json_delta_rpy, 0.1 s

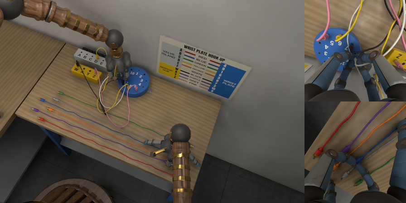R 585 -299 4, 0 -1 -100, 97 23 -1, 6, tips 0 -12 162, 139 0 163, 0 14 163, -131 0 170. L 753 147 76, 2 -5 -100, -98 21 -3, 7, tips 0 15 178, 13 -1 179, 1 -12 178, -13 0 178. Base. Camera 214 -379 1243, 39 23 -89, 59 -81 5

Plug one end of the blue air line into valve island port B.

{"right": {"position": {"x": 0.2, "y": -0.2, "z": 5.8}, "grip": 0.00}, "left": {"position": {"x": 0.2, "y": -0.2, "z": 0.8}, "grip": 0.00, "thumb": {"thumb_x": 0.0, "thumb_y": 7.0, "thumb_z": 3.0}, "index": {"index_x": 11.0, "index_y": 0.0, "index_z": 6.0}, "middle": {"middle_x": 0.0, "middle_y": -11.0, "middle_z": 6.0}, "ring": {"ring_x": -11.0, "ring_y": 0.0, "ring_z": 6.0}}}
